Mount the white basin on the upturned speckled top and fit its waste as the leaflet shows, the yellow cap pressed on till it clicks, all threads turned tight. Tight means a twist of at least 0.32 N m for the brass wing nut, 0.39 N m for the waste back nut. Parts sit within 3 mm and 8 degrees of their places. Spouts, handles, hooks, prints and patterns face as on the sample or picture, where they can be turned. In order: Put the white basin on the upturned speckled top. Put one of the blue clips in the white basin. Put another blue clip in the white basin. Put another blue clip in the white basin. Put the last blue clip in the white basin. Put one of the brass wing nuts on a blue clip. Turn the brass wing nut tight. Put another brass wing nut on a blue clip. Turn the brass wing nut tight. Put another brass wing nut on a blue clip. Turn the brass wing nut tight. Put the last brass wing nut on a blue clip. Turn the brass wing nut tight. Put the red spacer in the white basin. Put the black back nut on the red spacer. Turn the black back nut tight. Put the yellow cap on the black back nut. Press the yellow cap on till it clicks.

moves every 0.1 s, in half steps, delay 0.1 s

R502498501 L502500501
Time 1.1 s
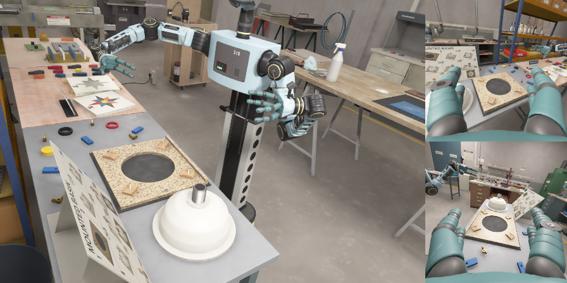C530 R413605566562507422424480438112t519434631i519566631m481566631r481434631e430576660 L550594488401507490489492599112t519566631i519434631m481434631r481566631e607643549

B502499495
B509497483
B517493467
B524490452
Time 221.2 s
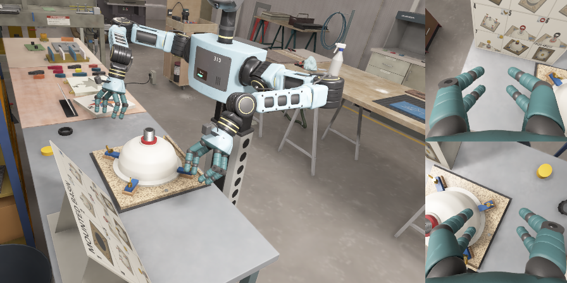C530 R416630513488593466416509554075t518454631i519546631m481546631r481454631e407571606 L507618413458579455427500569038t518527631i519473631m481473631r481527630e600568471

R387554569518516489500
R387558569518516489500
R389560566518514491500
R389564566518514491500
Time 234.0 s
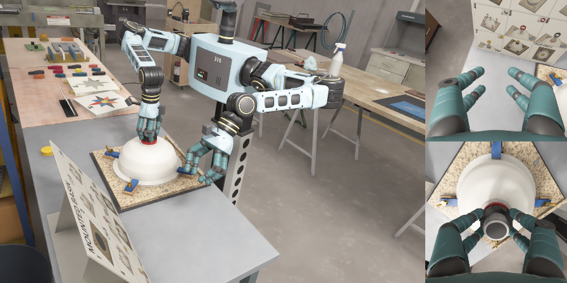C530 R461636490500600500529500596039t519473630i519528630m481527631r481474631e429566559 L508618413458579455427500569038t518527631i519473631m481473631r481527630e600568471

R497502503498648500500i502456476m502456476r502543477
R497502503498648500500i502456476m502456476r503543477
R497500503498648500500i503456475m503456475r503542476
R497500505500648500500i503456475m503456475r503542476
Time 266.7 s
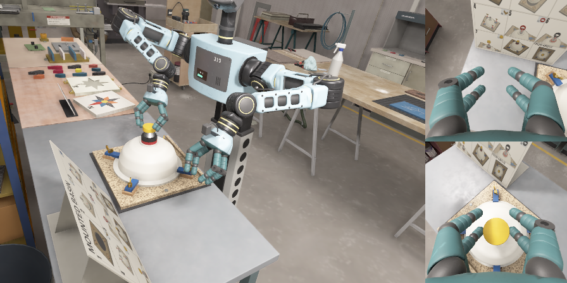C530 R460625488487578438402500521043t518471631i519529631m481530631r481470631e419557576 L507618413458579455427500569038t518527631i519473631m481473631r481527630e600568471

R499512504r500508499
R499510504
hold
Rm500491499
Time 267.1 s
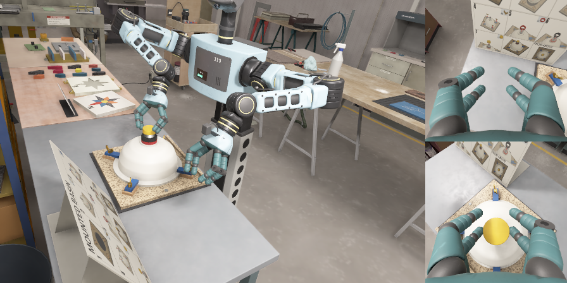C530 R460627488487578438402500521043t518471631i519529631m481530631r481470631e419558575 L507618413458579455427500569038t518527631i519473631m481473631r481527630e600568471

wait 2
Rt500488500i500512500m500505500r500495500
Rt500487500i500513500m500508500r500492500
R500498502m500510500r500490500
R500498502m500509500r500491500
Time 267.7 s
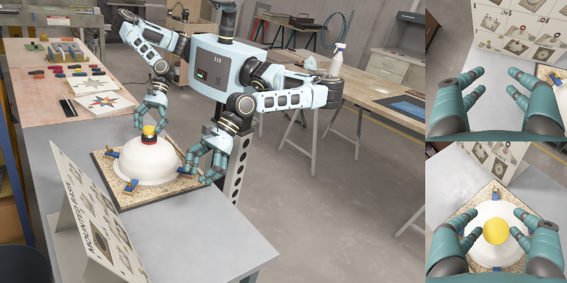C530 R460627488487578438402500521062t518460631i519539632m481534631r481466631e419558575 L507618413458579455427500569038t518527631i519473631m481473631r481527630e600568471

Rm500507500
Rm500504500r500496500
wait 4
R499494502
R499486504
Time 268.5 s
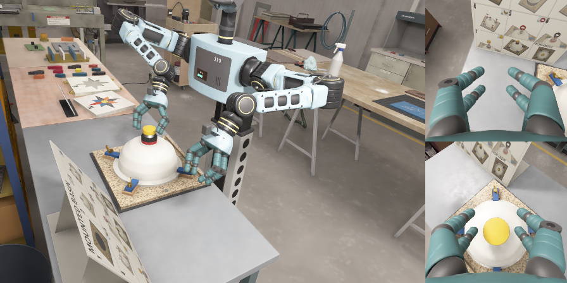C530 R460627488487578438402500521068t518458631i519542631m481542631r481458631e419558575 L507618413458579455427500569038t518527631i519473631m481473631r481527630e600568471

R503476503
R507472502
R518474500
R532478494
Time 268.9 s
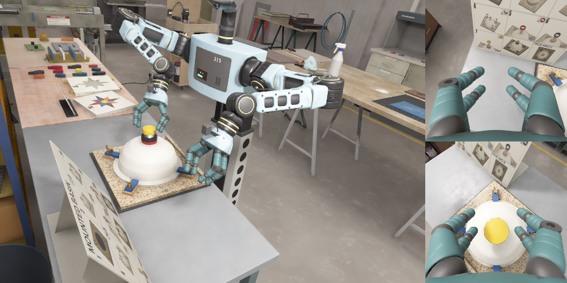C530 R460624488486578438402500521068t518458631i519542631m481542631r481458631e419557576 L507618413458579455427500569038t518527631i519473631m481473631r481527630e600568471

R546488493
R553496491
R548504492
R530510497
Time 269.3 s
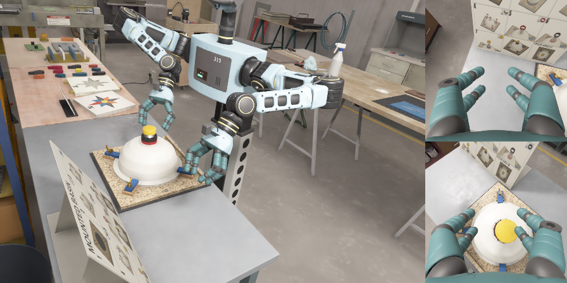C530 R467622486486578438402500521068t518458631i519542631m481542631r481458631e422556572 L507618413458579455427500569038t518527631i519473631m481473631r481527630e600568471

R513512501
R503514503
R499516504e503502495
R499520504
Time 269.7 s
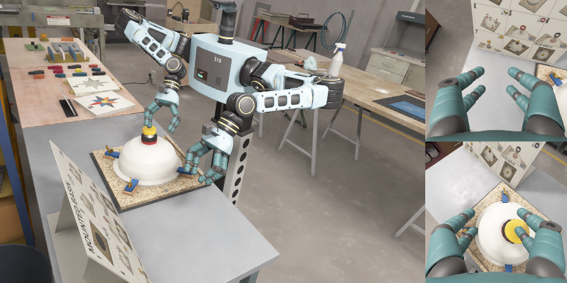C530 R471623486486577438402500521068t518458631i519542631m481542631r481458631e424556568 L507618413458579455427500569038t518527631i519473631m481473631r481527630e600568471

R499522504
R499524504
R497526505
hold
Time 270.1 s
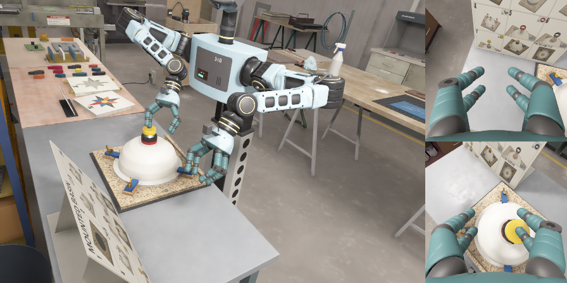C530 R471624485485577438402497521068t518458631i519542631m481543630r481458631e425555568 L508618413458579455427500569038t518527631i519473631m481473631r481527630e599568471

R497518505m500499502
R497510505m500499502
R497500505
R497490505m500499502
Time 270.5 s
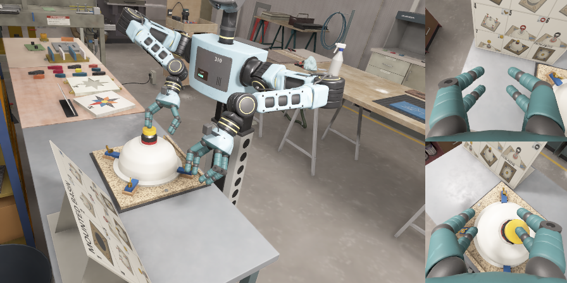C530 R471624485484577438402496521068t518458631i519542631m481543630r481458631e426555567 L508618413458579455427500569038t518527631i519473631m481473631r481527630e599568471

R487486507
R472484511
R458488512
R448496515m500500499
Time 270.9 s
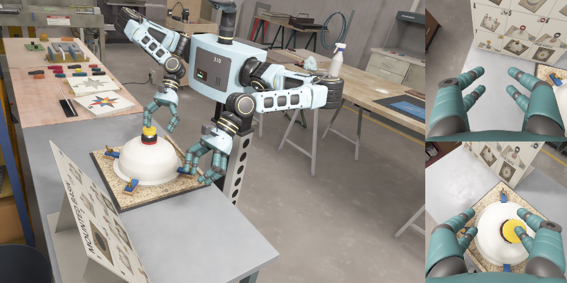C530 R469623486486578439402499521068t518458631i519542631m481542632r481458631e424555570 L507618413458579455427500569038t518527631i519473631m481473631r481527630e600568471

R452508514
R464516511
R479524507
R491530504
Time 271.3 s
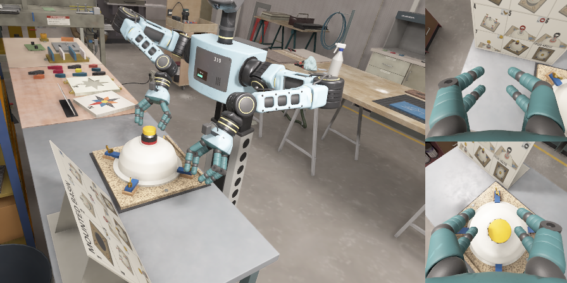C530 R461623488487577438402500521068t518458631i519542631m481542631r481458631e420556575 L507617413458579455427500569038t518527631i519473631m481473631r481527630e600568471

R497526503
hold
R499508504
hold
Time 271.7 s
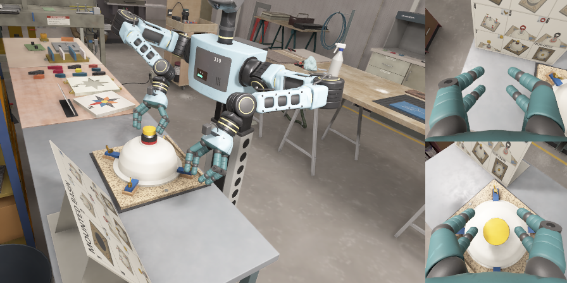C530 R460627488487578438402500521068t518458631i519542631m481542631r481458631e419559575 L507618413458579455427500569038t518527631i519473631m481473631r481527630e600568471

hold
hold
Rt500506500i500495500m500494500r500506500
Rt500512500i500489500m500488500r500512500
Rt500512500i500489500
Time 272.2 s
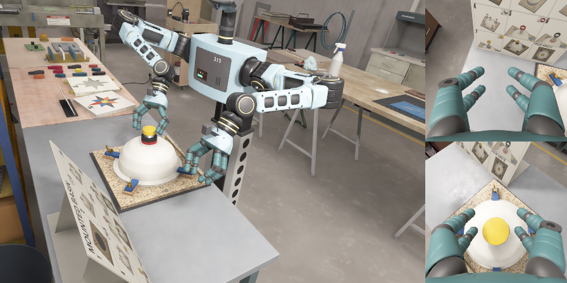C530 R460628488487578438402500521067t518459631i519542631m481541631r481459631e419559575 L507618413458579455427500569038t518527631i519473631m481473631r481527630e600568471

Rt500502500i500496500m500496500r500504500
Rt500506499i500490498m500490498r500510498
Rt500502500i500497500m500497500r500503500
Rt500506499i500492499m500492499r500508499
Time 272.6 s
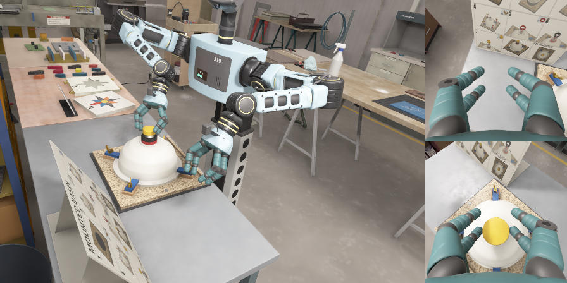C530 R460628488487578438402500521048t518468631i519532631m481531631r481468631e419559575 L507618413458579455427500569038t518527631i519473631m481473631r481527630e600568471

Rt500500501i500501500m500500501r500501500
Rt500499500
Rr500501500
Rm500499500r500502500
hold
Rm500498499r500503500
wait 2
R501498504r500503500
R501496504m500498500
R500494502r500504500
R499492502
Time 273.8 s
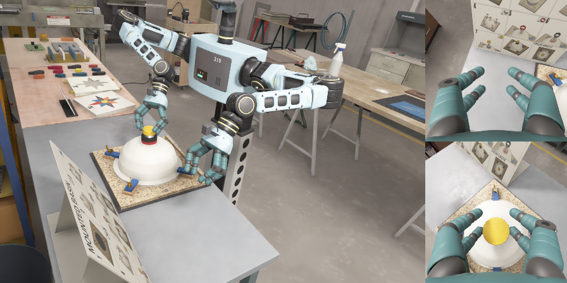C530 R460628488487578438402500521043t518470631i519530631m481531631r481469631e419559575 L507618413458579455427500569038t518527631i519473631m481473631r481527630e600568471

Rm500497499
Rr500504499
hold
Rm500497500
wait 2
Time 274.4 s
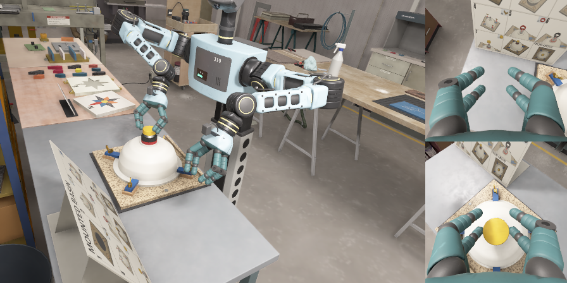C530 R460627488487578438402500521043t518470631i519530631m481530631r481469631e419559575 L507618413458579455427500569038t518527631i519473631m481473631r481527630e600568471

R501496504t500488500i500512500m500510500r500491499 Lt500513500i500487500m500487500r500513500
Rt500476500i500524500m500526499r500476499 Lt500525500i500475500m500475500r500525500
R501496504t500466500i500535500m500541497r500459497 Lt500534500i500465500m500465500r500535500
R501494504t500475500m500530499r500470499 Lt500527500i500470500m500471500r500530500
R501478506t500485499m500516499r500483499 Lt500517499m500481499
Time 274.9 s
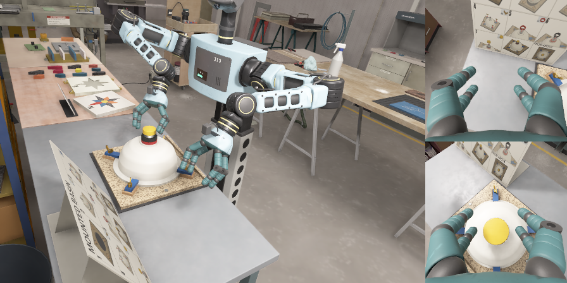C530 R460627488486578438402500521084t518449632i519549632m481550632r481450632e419558575 L507618413458579455427500569080t518549632i519453632m481453632r481547632e600568471

R500460510r500497500e503474514
R506438532
R511426555 Lm500499500
R516426574
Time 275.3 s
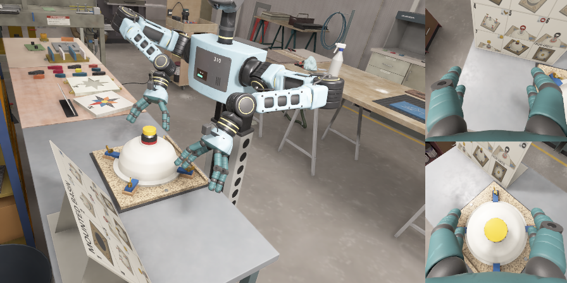C530 R460621489487577438402500522112t518434631i519566631m481567631r481434631e419555578 L507618413458579455427500569112t518566631i519434631m481435631r481566631e600568471

R516434581
R514446573
R510458557
R507472535
